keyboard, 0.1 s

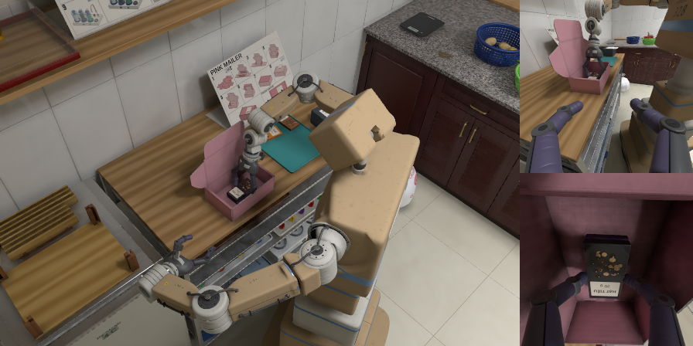R -67 1449 1217, -22 95 -22, 70 0 -71, 50, tips 0 -35 146, 0 32 146. L -188 1318 874, 49 31 82, 86 0 -51, 70, tips 0 44 146, 0 -43 147. Base. Camera 1484, 0 75 67, 100 0 0

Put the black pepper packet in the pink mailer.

R> x14 thumb 0 -4 2 index 0 7 2 L> x1
